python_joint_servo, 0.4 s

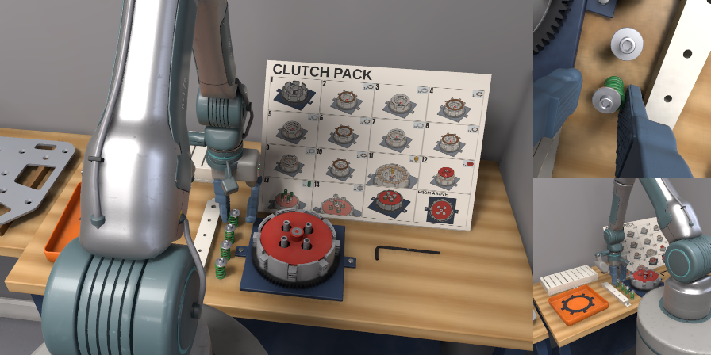R joints -17 38 123 0 19 0, 453 130 29, 0 0 -100, -30 96 0, 34. Torso joints 258. Camera -203 -259 754, 70 33 -64, 43 -90 0
arm.servo_j([-0.299, 0.662, 2.147, -0.002, 0.334, -0.001])
arm.gripper.move(0.034)
torso.move(0.258)

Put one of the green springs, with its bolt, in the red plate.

arm.servo_j([-0.300, 0.660, 2.147, -0.002, 0.337, 0.001])
arm.gripper.move(0.015)
